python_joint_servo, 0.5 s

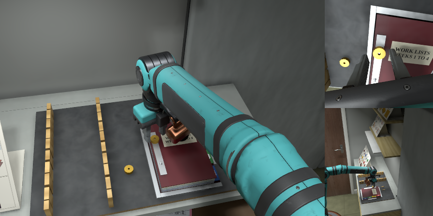R joints 31 7 100 0 73 169, 624 -342 883, 0 0 -100, -35 -94 0, 40. Base. Camera 294 136 1572, 38 -59 -71, -81 -58 5
arm.servo_j([0.545, 0.123, 1.740, -0.003, 1.274, 2.957])
arm.gripper.move(0.040)
base.move(0.000, 0.000, 0.000)

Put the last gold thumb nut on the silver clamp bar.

arm.servo_j([0.544, 0.118, 1.726, -0.003, 1.294, 2.914])
